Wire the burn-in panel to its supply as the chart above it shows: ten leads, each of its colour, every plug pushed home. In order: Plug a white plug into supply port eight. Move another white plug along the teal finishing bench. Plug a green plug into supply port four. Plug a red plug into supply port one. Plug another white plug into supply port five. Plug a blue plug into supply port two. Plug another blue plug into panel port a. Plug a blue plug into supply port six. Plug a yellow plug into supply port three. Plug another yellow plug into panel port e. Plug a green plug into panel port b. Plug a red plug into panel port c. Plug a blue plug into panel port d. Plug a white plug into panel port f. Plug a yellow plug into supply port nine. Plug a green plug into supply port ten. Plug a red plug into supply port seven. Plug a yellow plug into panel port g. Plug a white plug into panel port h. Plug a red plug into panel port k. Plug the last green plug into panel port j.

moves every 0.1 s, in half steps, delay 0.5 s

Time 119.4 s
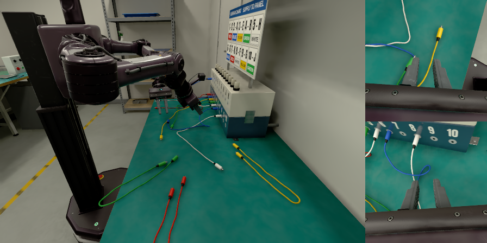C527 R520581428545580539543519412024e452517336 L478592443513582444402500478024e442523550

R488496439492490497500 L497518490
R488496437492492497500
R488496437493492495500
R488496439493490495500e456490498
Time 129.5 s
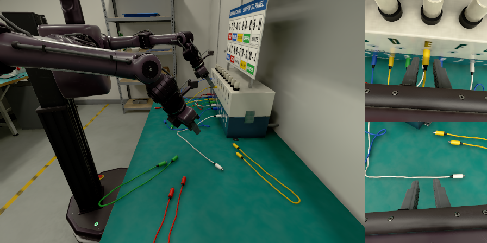C527 R513579386545582535561501421024e417502329 L544569494558582500501500400025e447511542

L436532444500566500500
L438536442498568500500e486518519
L436538442498568500500
L436538444500568500500
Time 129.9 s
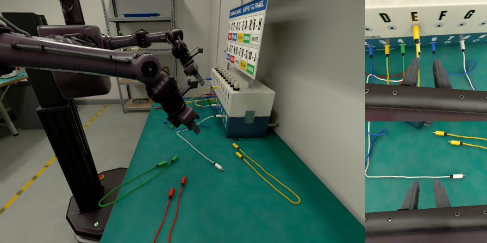C527 R513579386545582535561500421024e417502329 L529566489557581489481500402025e442509551

L436540444500568500500
L438542444500568500500
L436546442498568500500e525510471
L436548444500566500500e529504463
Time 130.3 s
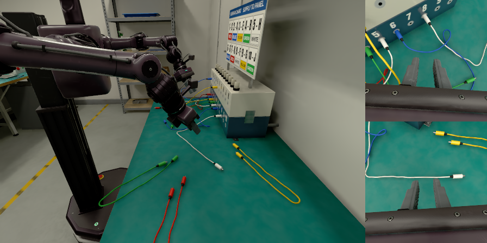C527 R513579386545582535561500421024e417502329 L514575475542582461431500427025e436514559

L441548447500564500500e532502453
L445548453500558500500
L456544464500544500500
L472542479500528500500
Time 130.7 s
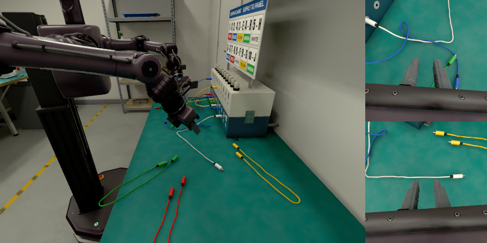C527 R513579386545582535561500421024e417502329 L502583464520582446406500465025e438517557

L487528491500512500500
L494512499
hold
hold
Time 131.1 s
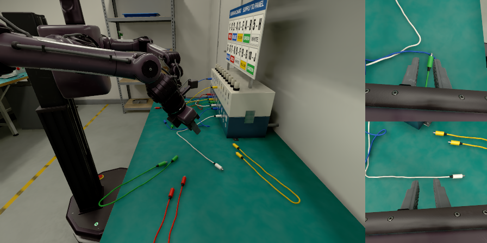C527 R513579386545582535561500421024e417502329 L490594452494582443401500511025e444518548

hold
L498512500
L498526500
L498530502
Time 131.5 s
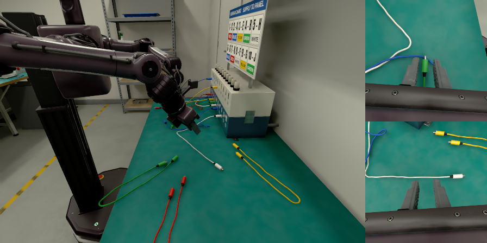C527 R513579387545582535561500421024e417502329 L488600450489582444402500519025e446520543

L500530502
L498528500
L498524500
L498514502
hold
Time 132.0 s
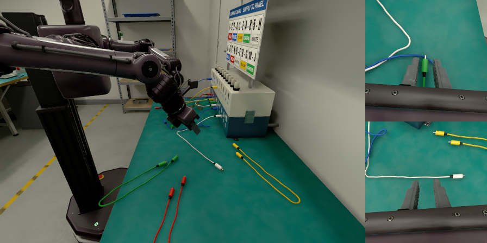C527 R513579386545582535561500421024e417502329 L488603450489582444402500519025e447522543

hold
L498498500500500500476
hold
hold
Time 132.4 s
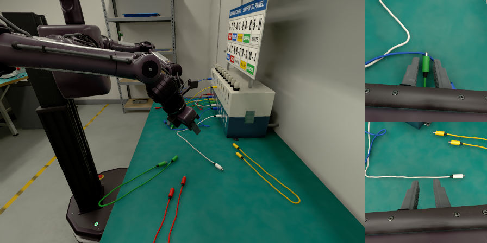C527 R513579386545582535561500421024e417502329 L488609450489582444402500519025e447526541

hold
hold
hold
hold
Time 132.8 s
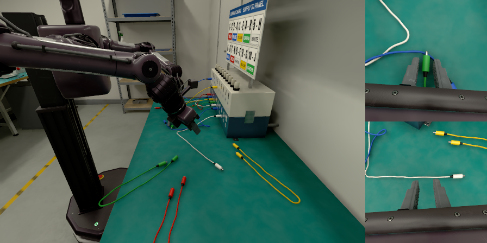C527 R513579386545582535561500421024e417502329 L488610450489582444402500519025e447526541

hold
L498478502
L498456504500498498500
L505438516500490500500
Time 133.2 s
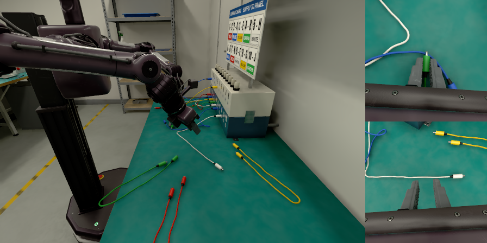C527 R513579386545582535561500421024e417502329 L488610450489582444402500519012e447526541

L515430529500482500500
L528422546500470500500e478466542
Re508502501 L536420559498460500500e469468553
L541422568498454500500
L541428576500450500500
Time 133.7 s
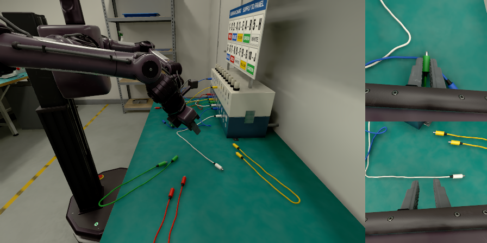C527 R513579386545582535561500421024e417502329 L488605450490582444402500518012e446524543

L544440586500446500500
L545456592500444500500
L545464598500440500500
L546470600500438500500e463490534
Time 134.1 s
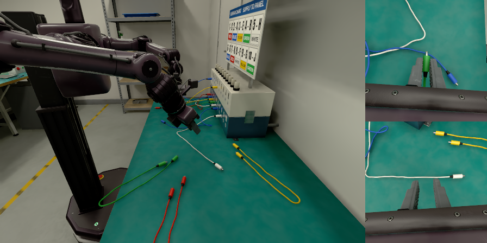C527 R513579386545582535561500421024e417502329 L494588460502582443400500496012e441517553

L546474600500440500500e470490525
L548476602500440498500e477492516
L548480604500436498500e483490512
L546482604500436500500e492492505
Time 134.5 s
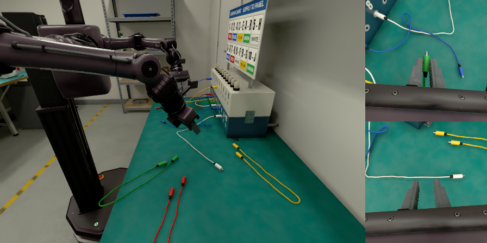C527 R513579386545582535561500421024e417502329 L504576478525582448410500457012e431514564

L546484602500438500500e502492498
L545490598502440500500
L546498578502452500500
L545504556500466500500
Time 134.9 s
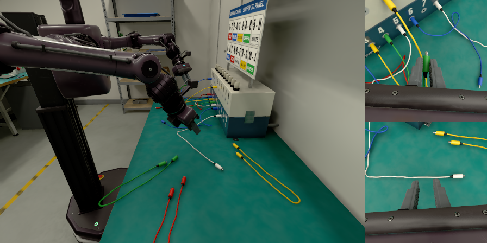C527 R513579386545582535561500421024e417502329 L515570501546581465439500421012e423512570

L547512534500480500500
L548518516502490498500
L545518506
L536514503
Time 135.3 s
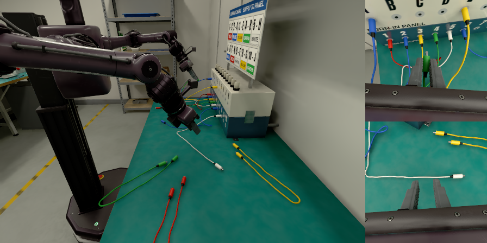C527 R513579386545582535561500421024e417503329 L527567525557582493487500401012e425510569

L518508500
L504502500
hold
hold
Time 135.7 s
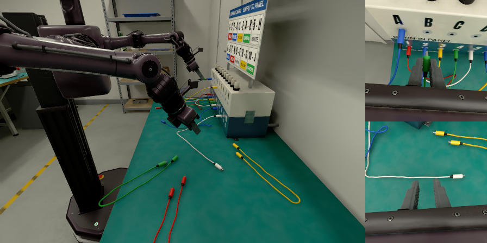C527 R513579386545582535561500421024e417503329 L538570532558581501501500400012e431512563

L504496502
L512496503
L514496501
L512498501500500498500
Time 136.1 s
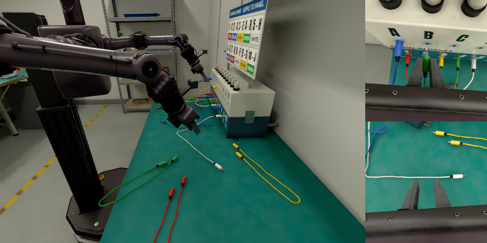C527 R513579386545582535561500421024e417503329 L542572532558581501501500400012e433512562

L512498501
L514498501
L516496500
L518496502
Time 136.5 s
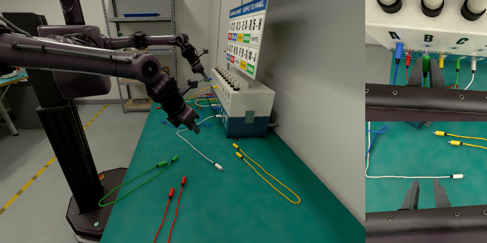C527 R513579386545582535561500421024e417503329 L544571532558581501501500400012e434512561

L520496502
L520496502
hold
hold
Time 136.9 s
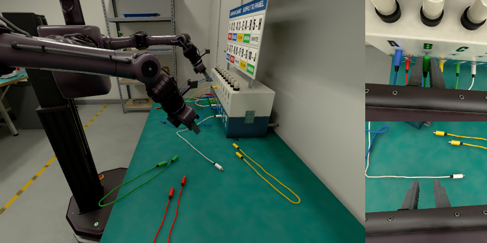C527 R513579387545582535561500421024e417503329 L546571532558581501501500400012e436512558

L504496502
L496498502e493494511
L494498501e495494509
Le500498502
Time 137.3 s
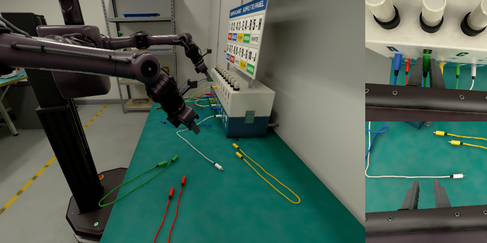C527 R513579386545582535561500421024e417503329 L548571532557582501501500400012e438512556

hold
hold
hold
hold
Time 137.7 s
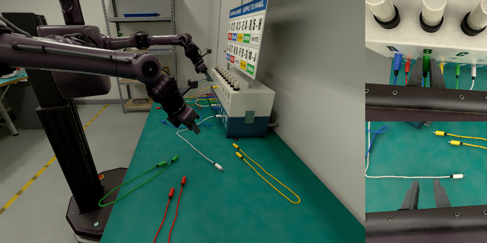C527 R514579386545582535561501421024e417503329 L548571532558581501501500400012e437511557

L496498500500500500512
hold
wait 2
L496498502
hold
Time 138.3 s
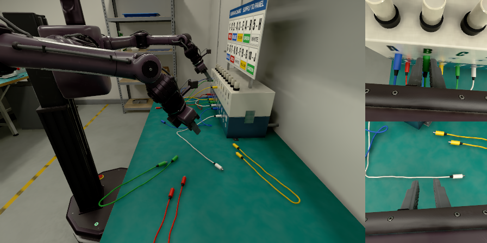C527 R513579386545582535561500421024e417503329 L548571532559581501501500400012e437511558

hold
R490498519498490500500 L480488502
R482500542498476500500 L460480502
R470502567500462500500 L442472503
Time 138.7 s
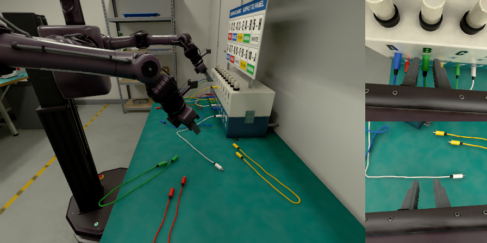C527 R513579386545582535561500421024e417503329 L548571532559581501501501400024e437511558

R464502584500452498500 L430474507500502500500
R459502596500446498500 L419480516498508500500
R457504602500442500500 L410492527498512502500
R456506605500440502500 L403506537500516502500
R458508604500440500500 L400518544500520502500
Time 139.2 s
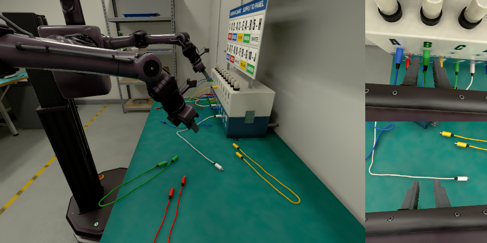C527 R512579391542582539568500426024e418503329 L544569532559581501501501400024e434510561

R457508602500442500500 L398526546500520502500e398510544
R455508603500442500500 L400528544500520502500
R455510603500442500500e610552556 L409530539500518502500
R455510603500440500500 L421530534498516500500
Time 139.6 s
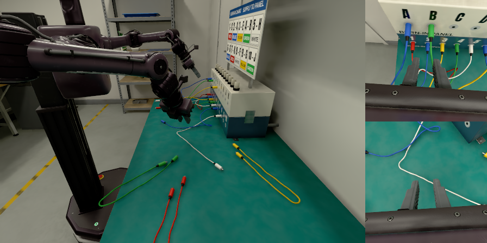C527 R502581414521582553593500464024e434508330 L524565536559581497495500400024e415511575

R457510602500440500500 L433528530498514500500
R457512602500442500500 L442526526500510502500
R457514602500442500500 L452522521500508502500
R455514603500442500500e587508630 L461518516500508500500
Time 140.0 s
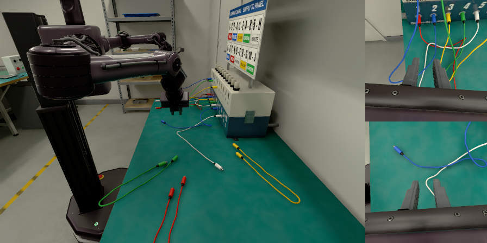C527 R494582434498582557600500503024e450517335 L505570544557582490482501402024e398513582

R455514601500442500500e575480638 L477510508
R457514600502442500500e562462649 L490502501
R457516600502442500500e545452660
R457518598500442498500e524458674
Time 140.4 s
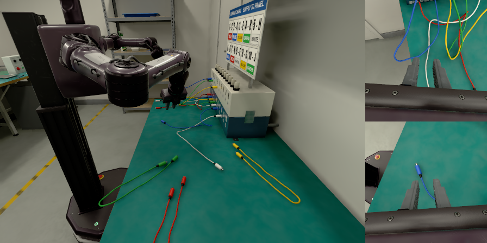C527 R484586460470582549586500552024e478529361 L489577552555582484471500404024e378515584

R457518596500444498500e501454679
R457518594500444500500e471456684
R462516586502450500500e452464671 Le506500501
R467518575502458500500e430470653
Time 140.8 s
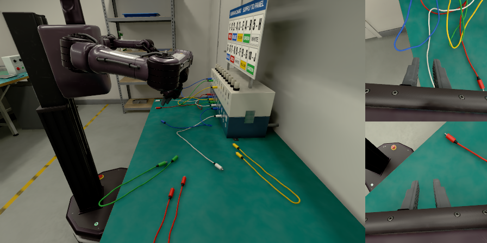C527 R476589480453582534559500581024e490525384 L485579553555582482468500405024e374515584

R477522552502470498500
R486528525502482498500
R495518509
hold
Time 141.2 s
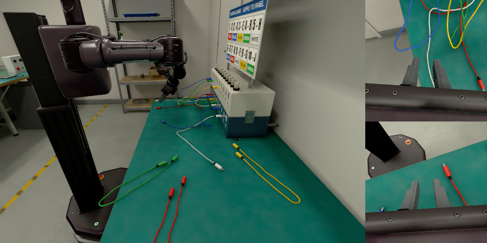C527 R467593501443582510518501598024e490514423 L485579554555582482469500405024e374516584

hold
hold
hold
hold
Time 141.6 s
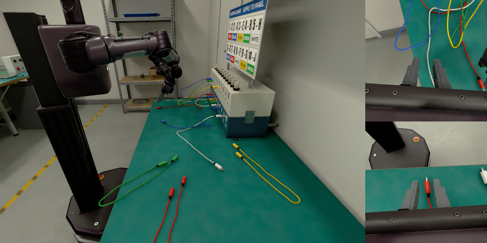C527 R462598514443582496494500600024e478511447 L485579554555582482469500405024e375515584

hold
R497500492 L500498496
hold
hold
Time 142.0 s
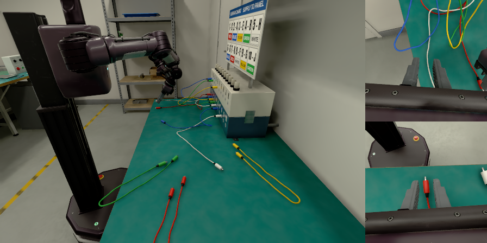C527 R462599514443582497494500600024e478512448 L485579553555582482469500405024e375515584

hold
R498512496500498500500
R498526496500496500500
R498532496
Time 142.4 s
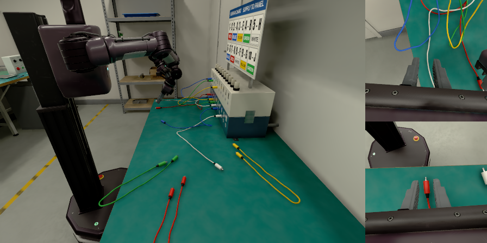C527 R461600514443582497494500600024e478512448 L485579553555582482469500405024e375515584

R498530496
R498528496
R500524496
R500512496
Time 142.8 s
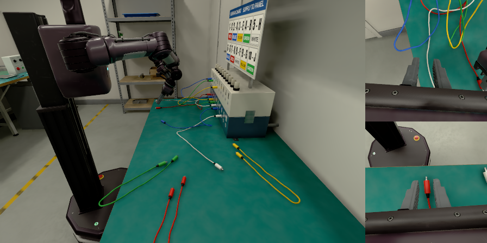C527 R461602513443582496493500600024e478512448 L485579553555582482469500405024e375515584

hold
R498498498
R498498496500498500476
hold
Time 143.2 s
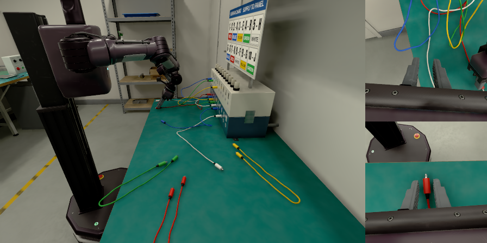C527 R461608513443582495492500600024e476516450 L485579553555582482469500405024e375515584

hold
hold
hold
hold
hold
